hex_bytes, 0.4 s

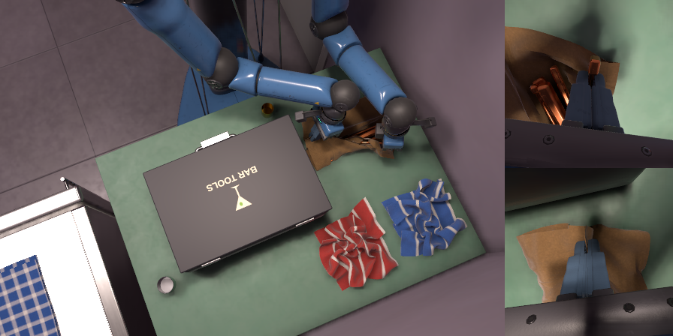R 183 1302 396, -20 97 -17, -38 8 92, 2. L 390 1288 370, 15 99 -6, -11 -4 -99, 5. Base. Camera 1339, 0 97 22, 100 0 0

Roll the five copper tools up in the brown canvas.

827806790800800800FFF800800800800800800FF5800800800
